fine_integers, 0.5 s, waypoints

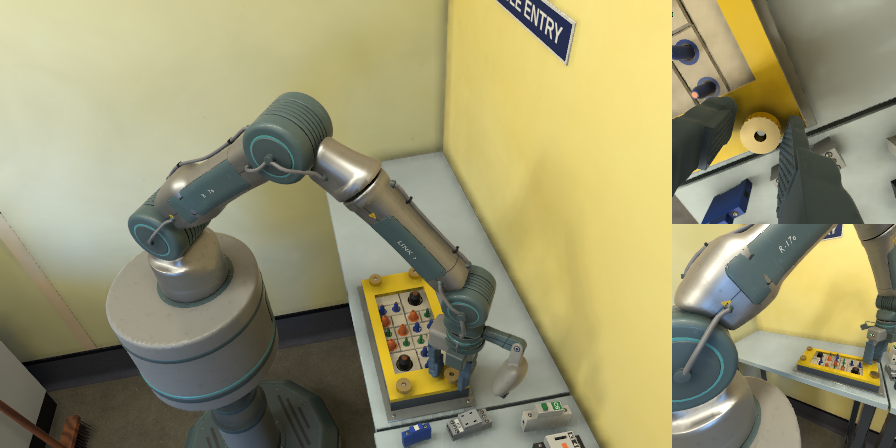R 409 -473 62, 0 0 -100, 50 -86 0, 39. Base. Camera 40 -889 973, 27 69 -67, 89 -45 -11
40907,-47271,6241,-30303,-8211,60,3874,0,0,0

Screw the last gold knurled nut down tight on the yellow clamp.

41749,-45631,6257,-21230,-23115,-51,3874,19,4,0
